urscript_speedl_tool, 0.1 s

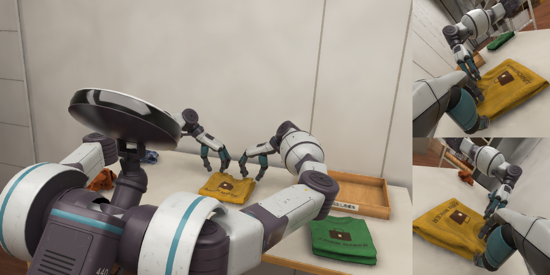R 212 625 1489, -10 99 11, -89 -14 44, 38, tips 21 29 153, 30 87 154, 6 88 155. L 58 627 1562, 15 99 0, -93 14 33, 38, tips 21 -29 153, 30 -87 154, 6 -88 154. Base. Camera 1487, 1 30 96, 100 -3 0

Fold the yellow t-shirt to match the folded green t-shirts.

speedl(in_tool([0.000, 0.000, 0.000, 0.00, 0.00, 0.00]), a=5) # right
rq_move(173) # right
set_thumb([0.000, 0.000, 0.000]) # right
set_index([0.000, 0.000, 0.000]) # right
set_middle([0.000, 0.000, 0.000]) # right
speedl(in_tool([0.000, 0.000, 0.000, 0.00, 0.00, 0.00]), a=5) # left
rq_move(173) # left
set_thumb([0.000, 0.000, 0.000]) # left
set_index([0.000, 0.000, 0.000]) # left
set_middle([0.000, 0.000, 0.000]) # left
set_base([0.000, 0.000, 0.00])
